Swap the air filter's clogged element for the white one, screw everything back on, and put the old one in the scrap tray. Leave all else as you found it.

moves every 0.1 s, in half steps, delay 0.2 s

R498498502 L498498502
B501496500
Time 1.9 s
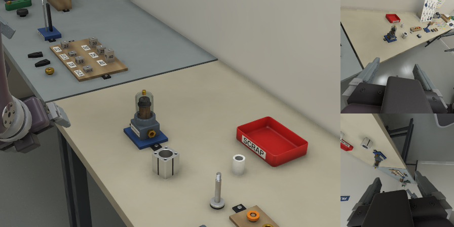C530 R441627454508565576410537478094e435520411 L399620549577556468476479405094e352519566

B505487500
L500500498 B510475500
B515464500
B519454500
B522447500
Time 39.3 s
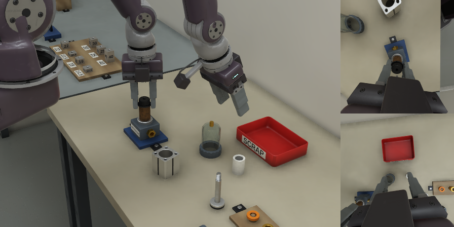C530 R537644505532592523558500418055e497526477 L485659532500600500401500490033e442546520

L493496503498394500500
L493496503500394500500
L494496501498396502500
L494496501498394502500
L494496501498394500500
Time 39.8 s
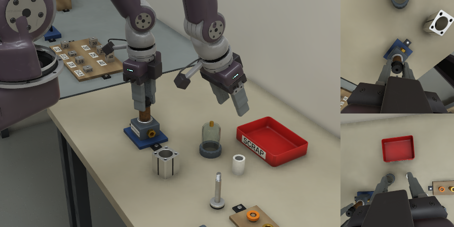C530 R537644505532592523558500418055e497526477 L485659532501600500453500412033e442546520

L494496501498394500500
L492496500496394499500
L492496500496394499500
L494498499496396499500
L494498499496394499500
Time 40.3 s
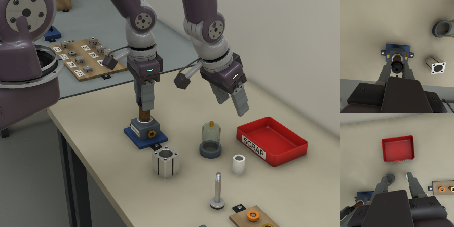C530 R537644505532592523558500418055e497526477 L485659532500600501547500412033e442546520

L494498499496394499500
L494498499496394497500
L494498499498396498500
L494498499498396498500
L494498499498396498500
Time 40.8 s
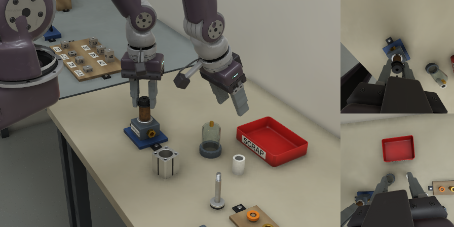C530 R537644505532592523558500418055e497526477 L485659532500600500600500490033e442546520

L494498499498394500500
L496498499498394500500
L496496499498394500500
L496496499498396500500
R498498500 L496496499498396500500
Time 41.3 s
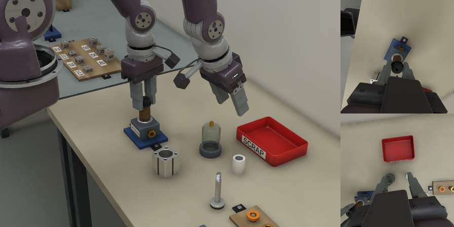C530 R537643505532592523558500418055e497526477 L484659532500600500564500577032e442546520

L496496499498404500500
L496496499498440500500
hold
hold
hold
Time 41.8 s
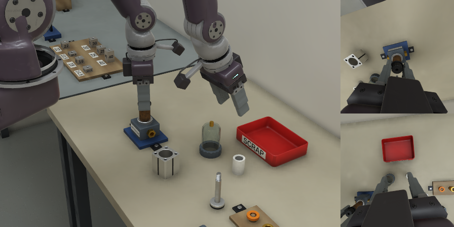C530 R537644505532592523558500418055e497526477 L484659532500600501493499600032e442546520

L496498499498500500514
hold
hold
hold
L498498500500524498500
L498496500502568498500
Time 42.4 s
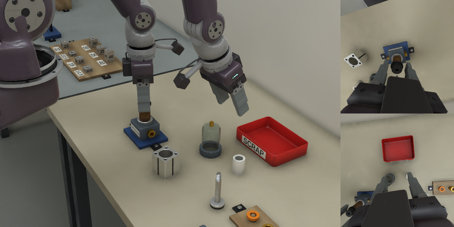C530 R537644505532592523558500418055e497526477 L484659532500600500493500600046e442546520

L498496500502600500500
L498496500502610500500
L498496502502612500500
L496496501502612500500
L496496499502610500500
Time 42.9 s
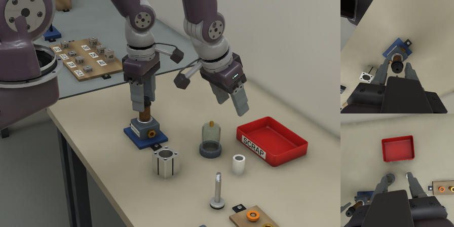C530 R537644505532592523558500418055e497526477 L484658532500600500554500584046e442546520

L498496500502612500500
L498496500502612502500
L496496499502610502500
L498496500502610500500
L498496500502610500500
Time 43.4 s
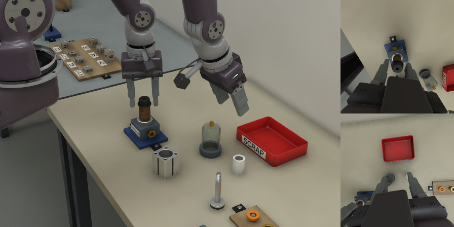C530 R537644505532592523558500418055e497526477 L484658532500600500600500495046e442545520

L496496499502612500500
L496496499502612500500
L498496502502610500500
L498496500502610502500
L496496499502610500500
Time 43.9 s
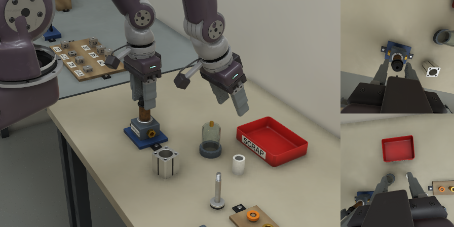C530 R537644505532592523558500418055e497526477 L484657532500600500545500411046e442545520

L496496499502612500500
L496496499502612500500
L498498500502610500500
L498498500502610500500
L496496499502610500500
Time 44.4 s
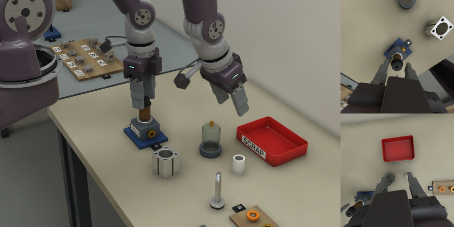C530 R537644505532592523558500418055e497526477 L484657532500600500446500416046e442544520

L496496499502612500500
L496496501502610500500
L498496502502612500500
L498496500502610500500
L498496500502586500500
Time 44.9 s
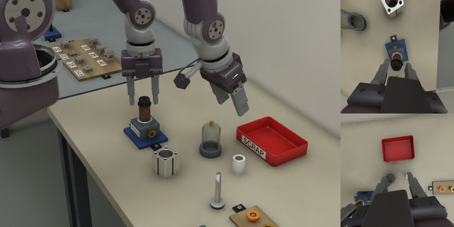C530 R537644505532592523558500418055e497526477 L484656532500600500400500504046e442544520

L496498499500542500500
L496498499
hold
L498498500500498500460
L498498500500500500460
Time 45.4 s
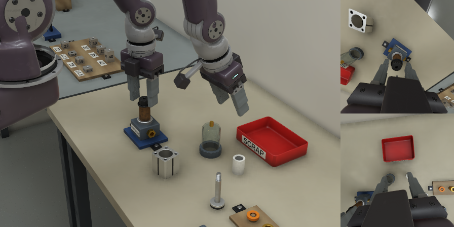C530 R537644505532592523558500418055e497526477 L484656532500600500420500561046e442544520

L498498500500500498460
hold
L496498501500474500500
L496498501500430500500
L496498501498400500500
